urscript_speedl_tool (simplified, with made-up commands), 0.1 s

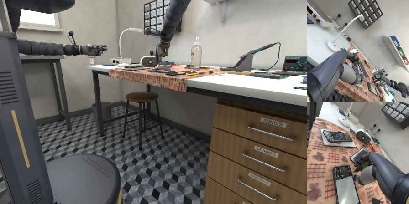R 35 40 972, -5 99 16, -15 -17 97, 23, tips 15 27 124, 24 66 125, 6 66 125, -10 41 66, -22 39 60. L -338 -49 1104, 95 0 -33, -33 0 -95, 35, tips 15 -22 124, 24 -72 125, 6 -72 125, -10 -40 66, -22 -39 59. Base. Camera 856, 0 29 96, 100 0 0

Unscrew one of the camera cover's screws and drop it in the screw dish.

right: speedl(in_tool([0.007, -0.003, 0.000, -0.02, -0.10, 0.64]), a=5)
right: rq_move(192)
right: set_thumb([0.000, 0.000, 0.000])
right: set_index([0.000, 0.000, 0.000])
right: set_middle([0.000, 0.000, 0.000])
right: set_ring([0.000, 0.000, 0.000])
right: set_little([0.000, 0.000, 0.000])
left: speedl(in_tool([0.000, 0.000, 0.000, 0.00, 0.00, 0.00]), a=5)
left: rq_move(163)
left: set_thumb([0.000, 0.000, 0.000])
left: set_index([0.000, 0.000, 0.000])
left: set_middle([0.000, 0.000, 0.000])
left: set_ring([0.000, 0.000, 0.000])
left: set_little([0.000, 0.000, 0.000])
set_base([0.000, 0.000, 0.00])
